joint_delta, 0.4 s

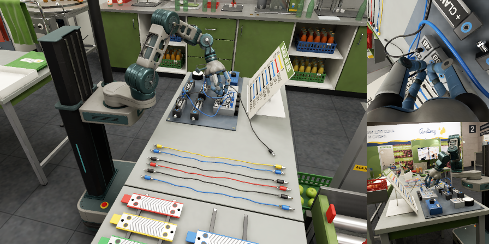R joints 21 -79 30 98 56 49 -71, 566 121 942, 37 -44 -82, 16 90 -41, 11, tips 0 -19 157, 10 0 154, 0 11 154, -18 0 157. Torso joints 567. Base. Camera 572 -1043 1584, -14 80 -59, 99 17 -1

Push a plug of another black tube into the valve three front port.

R509495515506476487526489t500508496i497500498m500496499r511500495 B500500500
